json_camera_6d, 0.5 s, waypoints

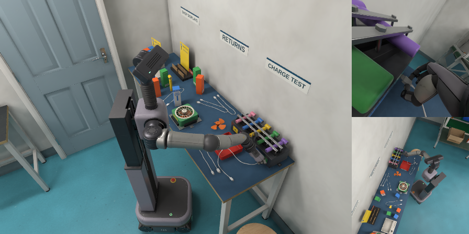R 511 266 1447, 39 55 74, 47 57 -67, 5, tips 14 26 91, 15 50 92, 5 38 53, -8 36 47. Base. Camera 1260, -9 -72 -69
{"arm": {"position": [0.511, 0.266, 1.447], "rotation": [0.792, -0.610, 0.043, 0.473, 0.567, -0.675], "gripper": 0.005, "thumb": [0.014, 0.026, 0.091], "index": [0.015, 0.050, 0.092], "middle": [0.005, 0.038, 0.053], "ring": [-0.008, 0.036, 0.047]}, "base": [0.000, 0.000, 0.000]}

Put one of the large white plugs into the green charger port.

{"arm": {"position": [0.512, 0.264, 1.448], "rotation": [0.798, -0.601, 0.034, 0.463, 0.576, -0.674], "gripper": 0.000, "thumb": [0.016, 0.038, 0.084], "index": [0.017, 0.040, 0.086], "middle": [0.005, 0.038, 0.053], "ring": [-0.008, 0.036, 0.048]}, "base": [0.000, 0.000, 0.000]}
